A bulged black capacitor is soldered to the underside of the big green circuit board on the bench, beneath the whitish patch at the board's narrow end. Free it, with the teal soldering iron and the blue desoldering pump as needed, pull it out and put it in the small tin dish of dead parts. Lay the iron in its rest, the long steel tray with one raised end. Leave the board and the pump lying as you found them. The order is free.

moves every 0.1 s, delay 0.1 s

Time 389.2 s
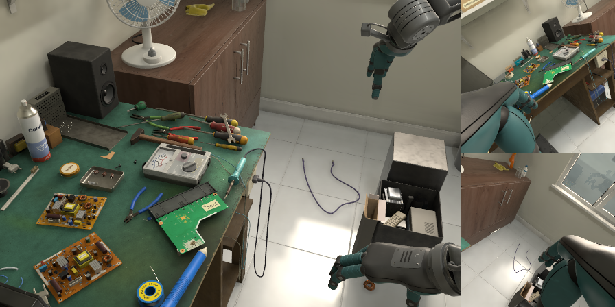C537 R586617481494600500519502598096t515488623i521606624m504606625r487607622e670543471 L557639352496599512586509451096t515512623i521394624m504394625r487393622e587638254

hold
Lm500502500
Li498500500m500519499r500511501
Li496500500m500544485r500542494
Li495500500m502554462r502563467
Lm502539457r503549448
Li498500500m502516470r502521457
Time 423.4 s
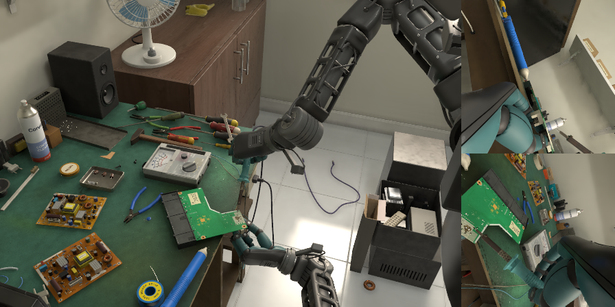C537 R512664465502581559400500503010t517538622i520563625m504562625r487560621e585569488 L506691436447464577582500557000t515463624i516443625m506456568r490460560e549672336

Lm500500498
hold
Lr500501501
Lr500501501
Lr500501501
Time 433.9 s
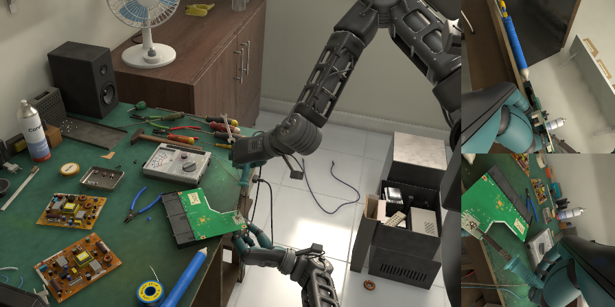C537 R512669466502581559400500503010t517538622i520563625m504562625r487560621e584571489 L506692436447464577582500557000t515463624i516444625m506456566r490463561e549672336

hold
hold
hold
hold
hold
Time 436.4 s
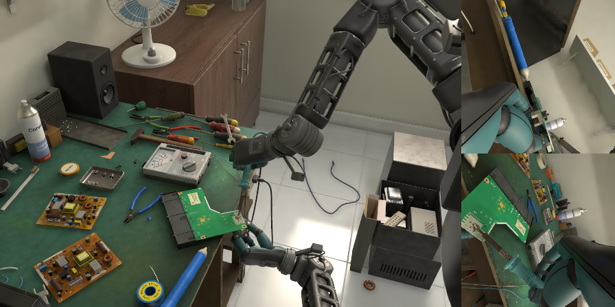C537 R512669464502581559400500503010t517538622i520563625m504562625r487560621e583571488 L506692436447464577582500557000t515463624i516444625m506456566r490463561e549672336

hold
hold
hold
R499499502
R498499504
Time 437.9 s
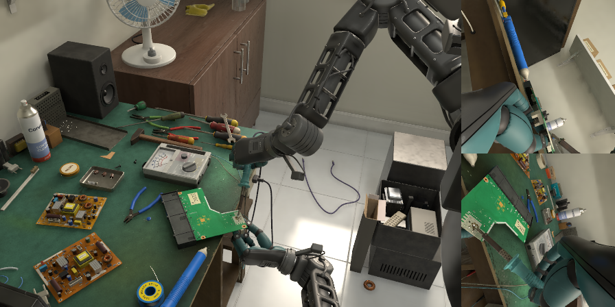C537 R512669464502581559400500503010t517538622i520563625m504562625r487560621e583571488 L506692436447464577582500557000t515463624i516444625m506456566r490463561e549672336

R499500502 L500501501
R498499505
R499499504
R500501501
R500501499
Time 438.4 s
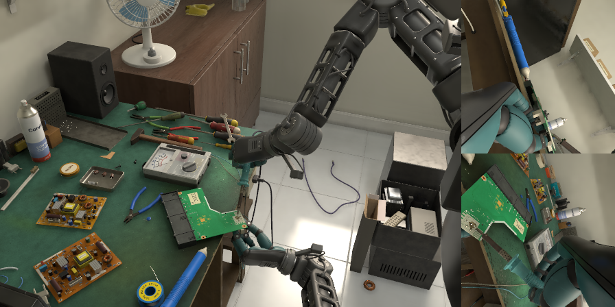C537 R512669466502581559400500503010t517538622i520563625m504562625r487560621e584571489 L506692436447464577582500557000t515463624i516443625m506456566r490463561e549672337

hold
R501499498
R502499496
hold
hold
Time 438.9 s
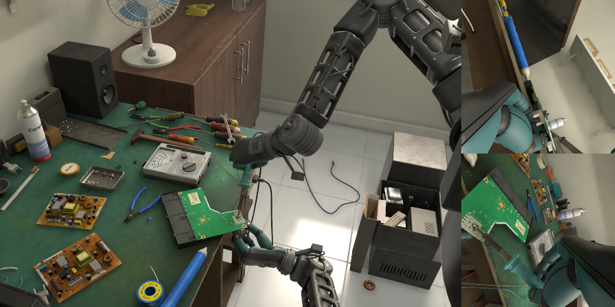C537 R512669464502581559400500503010t517538622i520563625m504562625r487560621e583571488 L506692436447464577582500557000t515463624i516443625m506456566r490463561e549672337

R500501500
L500500500
hold
hold
R499496501 L500502500
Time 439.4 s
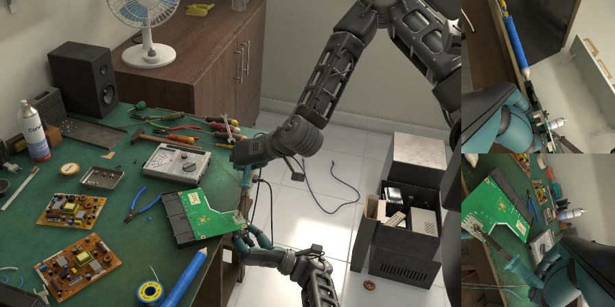C537 R512669464502581559400500503010t517538622i520563625m504562625r487560621e583571488 L506692436447464577582500557000t515463624i516443625m506456566r490463561e549672336

R499492502 L500503500
R499491502 L500503500
R500492501 L500503500
R500494500
hold
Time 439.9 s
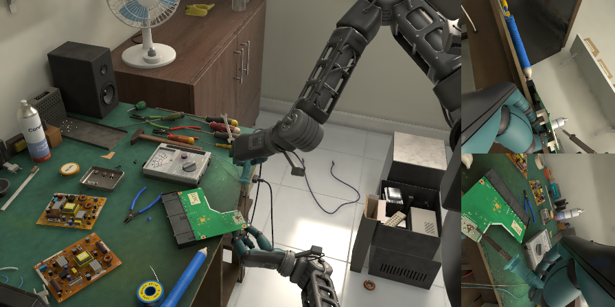C537 R512665465502581559400500503010t517538622i520563625m504562625r487560621e585569489 L506694436447464577582500557000t515463624i516443625m506456566r490463561e550672337

R500500500
hold
hold
R501492505 L503503497
R503484510 L506506492
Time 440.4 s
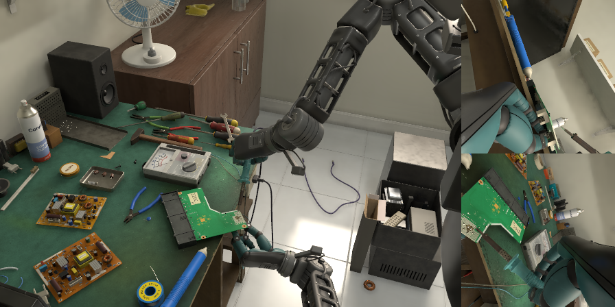C537 R512664466502581559400500503010t517538622i520563625m504562625r487560621e586569489 L506694435447464577582500557000t515463624i516443625m506456566r490463561e550672337

R506483515498502501500 L511509484
R509488519495505502500 L516509478
R512494524492508502500 L516502476
R513497527491509503500 L514488478
R514499530491510504500 L510469482
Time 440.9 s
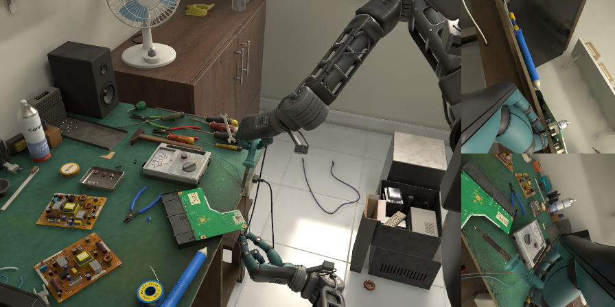C537 R518659476504586550401498513010t517537622i520563625m504562625r487560621e603570496 L513695425447465577582500557000t514463624i516443625m506456566r490463561e549676326

R514499530490510504500 L504456486501500499500
R514499529490510503500 L491458495506501494500
R514499529490510503500 L480467505510502489500
R514499530490511504500 L475475510512503486500
R514499531490511504500 L476480510513503485500
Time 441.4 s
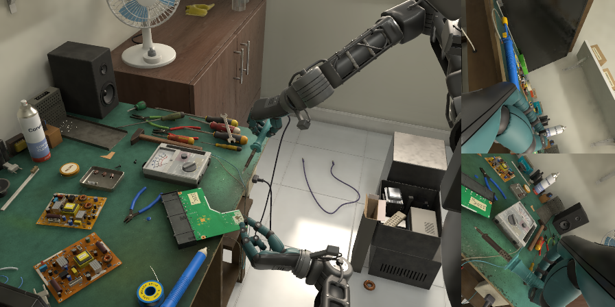C537 R525659491506595532405495532010t517537622i520563625m504562625r487560621e625583502 L508676424444464574583482554000t514463624i516443625m506456566r490463561e542674318

R515499530490510503500 L478484508513503485500e492496503
R515499529491510503500 L479485508513502485500
R514500529491510504500 L479486508513501485500
R513500529490510504500e526571490 L481487508513501485500
R513501527490510504500e518553488 L483488508513501485500
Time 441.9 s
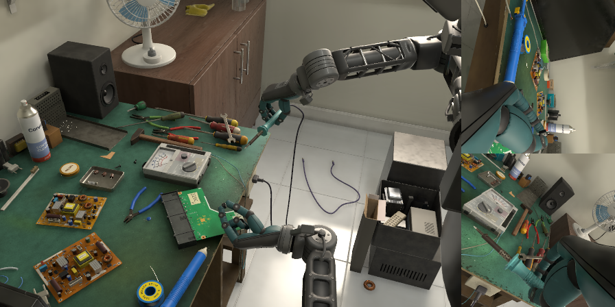C537 R533659506503599513413497549010t517537622i520563625m504562625r487560621e643615501 L497669428437463568575449542000t514463624i516443625m506456566r490463561e540673320

R512500525492511503500 L483489509513501485500
R508500522494512503500 L485490509513501486500
R503499519495512504500 L486490509513500486500
R499501513496513504500 L487492509513500485500
R495501509497514504500 L488492509513500485500
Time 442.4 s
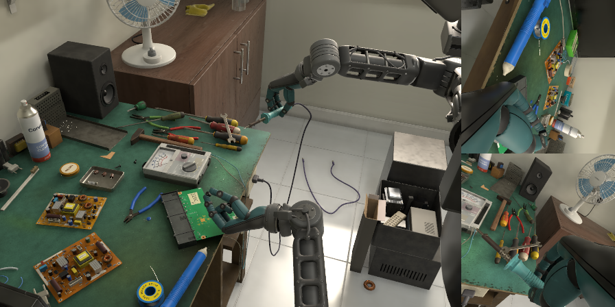C537 R536660516498600500426498567010t517537622i520563625m504562625r487560621e646625498 L489663432428466560558423525000t514463624i516444625m506456566r490463561e540673324

R492500506499514504500 L489493509512499485500
R490500504500514505500 L490493509512499485500
R489501504500514505500 L492494509513499485500e495493511
R490501503499514504500e488481507 L493495509513498485500e485487509
R490500504499514504500e487498504 L493495510513498485500e481484509
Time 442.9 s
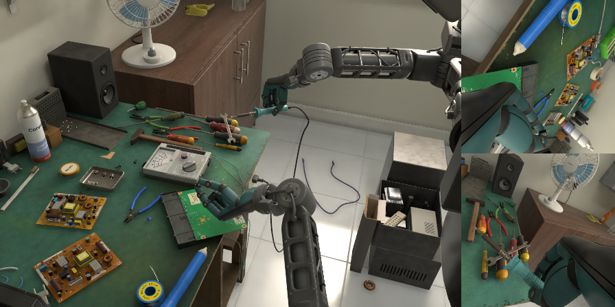C537 R531660518490599500445494584010t516537622i520563625m504562625r487560621e641616502 L484660436418474552534406506000t514463624i516444625m506456566r490463561e539670330

R489500504499514504500 L494496511512498485500e481484508
R489501503499514504500 L497496510512498485500e482483507
R489501502500514504500 L498496510512498484500e483483507
R489501502500514504500 L498497510512498484500e484483506
R490501503500514504500 L499498511512497484500e485484506
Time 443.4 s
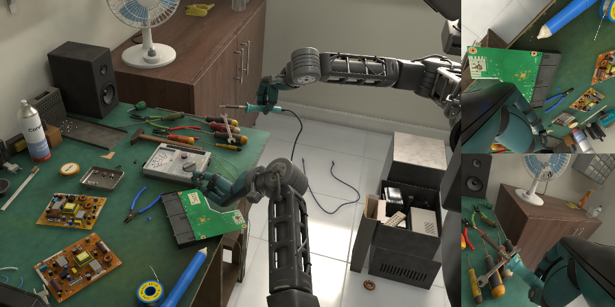C537 R525660520482598503469492595010t516537622i520563625m504562625r487560621e632629500 L481659441411487544507401485000t514463624i516444625m506456566r490463561e530661334

R490501503499514504500 L501498511512497484500e486484506
R490501503499514504500 L502498512512497484500e486483506
R489501503500514504500e480512496 L503498511511497484500e487483505
R489501503500514504500e480510497 L503498511511497484500e488483505
R489500503500514504500 L505499512511496484500e489484505
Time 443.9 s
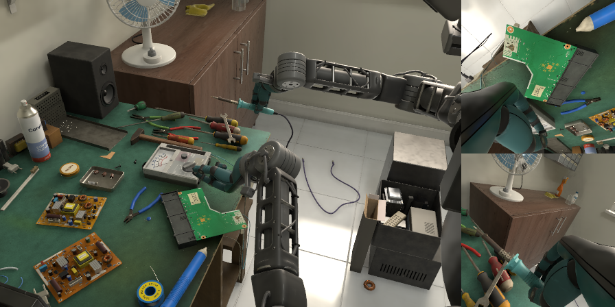C537 R519661522476597507495492600010t516537622i520563625m504562625r487560621e622637498 L482659447407505537481409464000t514463624i516443625m506456566r490463561e523652337

R490501503500514504500 L506500512511496484500e489483505
R490501503500514504500 L507499512510496484500e490483504
R490501503499514505500 L507499511510496483500e490483503
R489501503499514505500 L509499512510497483500e491484503
R489501503500515504500 L510500512510496483500e491484503
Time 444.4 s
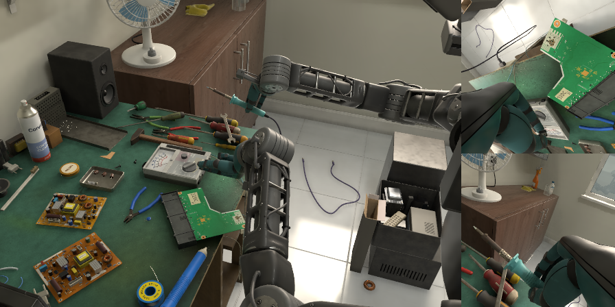C537 R514661524470595512521494598010t516537622i520563625m504562625r487560621e611643495 L486659453409526533460426446000t514463624i516444625m506456566r490463561e518644339

R489501503500515504500 L510500512509496483500e492484503
R489501503499514504500 L511499511509496483500e493485503
R489500503499514504500 L512498511509496482500e493485502
R490501503500514504500 L513499512509496482500e493484502
R489501503500514504500 L514500512508496482500e494484503
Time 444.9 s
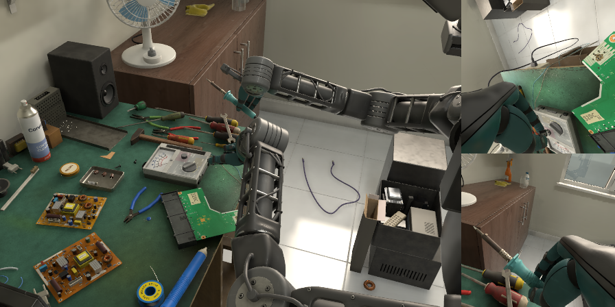C537 R508662525467593519546498589010t516537622i520563625m504562625r487560621e599646490 L493660459418548532445452432000t514463624i516444625m506456566r490463561e514636341

R490500503499513504500 L515499511508496482500e495485503
R493500502500508503500 L515499511507496482500e495485502
R498500501500503501500 L516499511507496482500e496487502
R501500500500501500500 L518500510507496482500e496487502
L518500510506496482500e497487502
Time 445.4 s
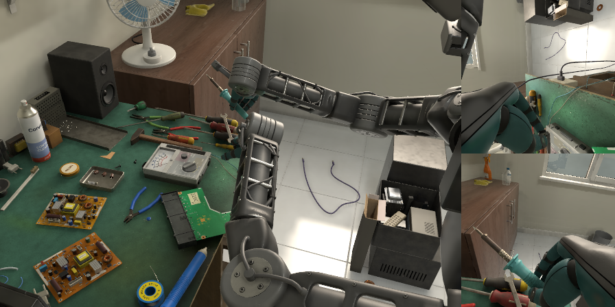C537 R505662526467591523557500582010t516537622i520563625m504562625r487560621e593646487 L502661465434568534440480423000t514463624i516443625m506456566r490463561e512628342

L517502510506496481500e497487503
R499500500 L517503509505497482500e498491502
L511502505503498489500e499495501
L504501502e500498500
L500500501501500499500
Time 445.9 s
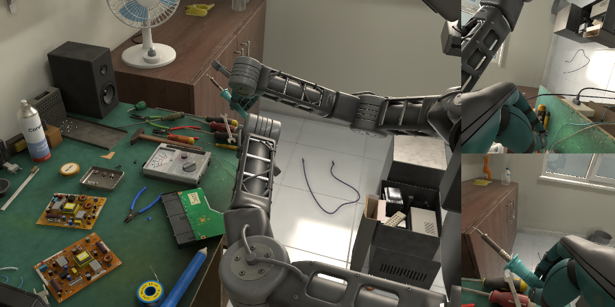C537 R505662526467591523557500582010t516537622i520563625m504562625r487560621e593646487 L509662468450579536441500419000t514463624i516444625m506456566r490463561e511624343

hold
hold
hold
hold
hold
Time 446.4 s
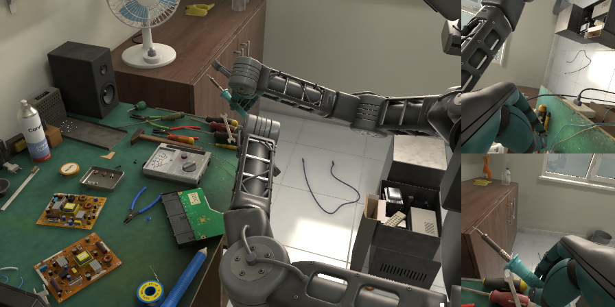C537 R505662526467591523557500582010t516537622i520563625m504562625r487560621e593646487 L509662469450579536441500419000t514463624i516444625m506456566r490463561e511624343

hold
B502500501
B511500505
B524500511
B537500517
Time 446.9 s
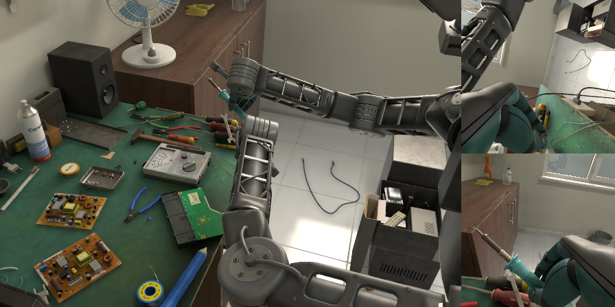C537 R500663526467592523556500583010t516537622i520563625m504562625r487560622e587646489 L505663468450579536442500418000t514463624i516444625m506456566r490463561e507624343

L494498501 B548500521
B557499525
B563497528
B566495529
B565494529
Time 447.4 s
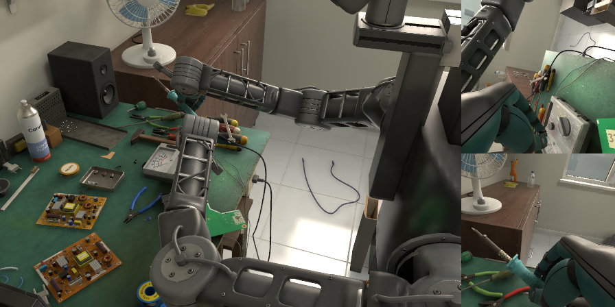C537 R456662525464591520548500588010t516537622i520563625m504562625r487560622e548646496 L466662468447579531450500413000t514463624i516444625m506456566r490463561e481624344

B562494528
B557493526
B550493523
B540493519
B528495513
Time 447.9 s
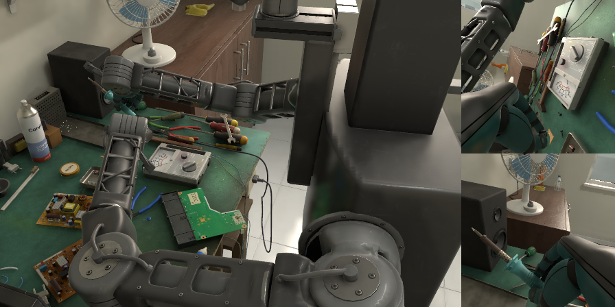C537 R415662523463591516540500592010t516537622i520563625m504562625r487560622e510646502 L430662467444579526458500409000t514463624i516444625m506456566r490463561e457624344

B516497507
hold
hold
hold
hold
